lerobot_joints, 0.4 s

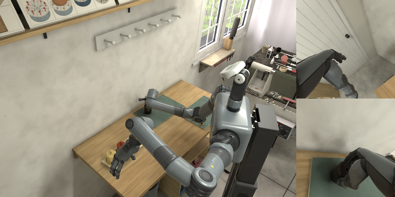R joints 18 18 1 83 -17 -87 69, 581 -449 943, 1 -1 -100, 36 -93 2, 51, tips 18 13 123, 27 80 125, 6 80 125, -14 43 56. L joints 76 96 -59 113 -108 97 -92, 507 340 1229, 0 -1 -100, -56 -83 1, 96, tips 17 13 122, 29 -106 123, 6 -107 125, -18 -107 121. Torso joints 773. Camera 236 1042 2169, 18 -78 -60, -97 -24 2
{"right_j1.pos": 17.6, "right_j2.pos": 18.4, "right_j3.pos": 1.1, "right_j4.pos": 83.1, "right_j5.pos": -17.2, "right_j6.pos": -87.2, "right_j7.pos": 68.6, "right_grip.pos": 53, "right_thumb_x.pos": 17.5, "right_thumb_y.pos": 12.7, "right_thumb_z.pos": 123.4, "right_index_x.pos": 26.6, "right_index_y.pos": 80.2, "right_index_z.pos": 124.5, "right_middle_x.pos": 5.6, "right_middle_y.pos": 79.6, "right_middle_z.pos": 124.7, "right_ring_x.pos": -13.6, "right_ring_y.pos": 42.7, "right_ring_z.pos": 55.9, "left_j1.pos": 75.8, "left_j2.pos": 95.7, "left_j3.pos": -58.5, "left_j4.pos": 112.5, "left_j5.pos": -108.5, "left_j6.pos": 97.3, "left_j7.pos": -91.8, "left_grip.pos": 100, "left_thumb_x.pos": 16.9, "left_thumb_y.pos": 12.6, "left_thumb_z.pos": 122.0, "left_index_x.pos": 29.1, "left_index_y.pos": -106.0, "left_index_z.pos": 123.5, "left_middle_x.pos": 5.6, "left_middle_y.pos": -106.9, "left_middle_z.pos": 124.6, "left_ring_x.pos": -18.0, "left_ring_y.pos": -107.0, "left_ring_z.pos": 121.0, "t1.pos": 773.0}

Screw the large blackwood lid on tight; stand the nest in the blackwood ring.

{"right_j1.pos": 18.1, "right_j2.pos": 18.5, "right_j3.pos": 1.5, "right_j4.pos": 83.5, "right_j5.pos": -17.0, "right_j6.pos": -88.1, "right_j7.pos": 68.3, "right_grip.pos": 38, "right_thumb_x.pos": 19.6, "right_thumb_y.pos": 51.2, "right_thumb_z.pos": 113.2, "right_index_x.pos": 25.6, "right_index_y.pos": 60.2, "right_index_z.pos": 121.5, "right_middle_x.pos": 5.6, "right_middle_y.pos": 60.6, "right_middle_z.pos": 118.8, "right_ring_x.pos": -13.4, "right_ring_y.pos": 42.3, "right_ring_z.pos": 56.3, "left_j1.pos": 75.9, "left_j2.pos": 95.5, "left_j3.pos": -58.5, "left_j4.pos": 112.5, "left_j5.pos": -108.5, "left_j6.pos": 97.5, "left_j7.pos": -91.7, "left_grip.pos": 100, "left_thumb_x.pos": 16.8, "left_thumb_y.pos": 12.6, "left_thumb_z.pos": 122.0, "left_index_x.pos": 29.1, "left_index_y.pos": -106.0, "left_index_z.pos": 123.5, "left_middle_x.pos": 5.6, "left_middle_y.pos": -106.9, "left_middle_z.pos": 124.6, "left_ring_x.pos": -18.0, "left_ring_y.pos": -107.0, "left_ring_z.pos": 121.0, "t1.pos": 773.1}
